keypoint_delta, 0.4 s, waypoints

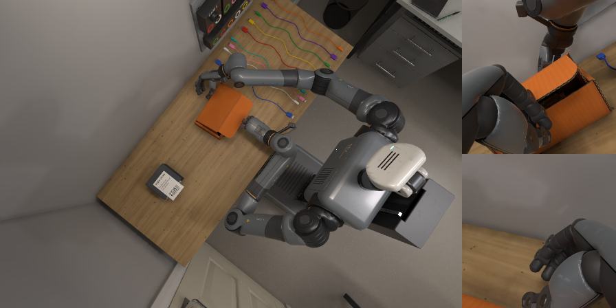R -119 1186 371, -27 73 -63, -85 13 51, 25, tips 17 28 123, 26 70 124, 6 70 125, -15 70 121. L 83 1145 230, -27 92 28, 79 38 -48, 0, tips 17 -41 123, 24 -53 125, 6 -48 123, -13 -52 121. Base. Camera 2068, 0 100 8, 100 0 0

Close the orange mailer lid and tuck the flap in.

R500502499507498495492501504t499491501i500500501m500500500 L493517504482493512477484515t500498499i500501500m500498501r500500500 B500500500
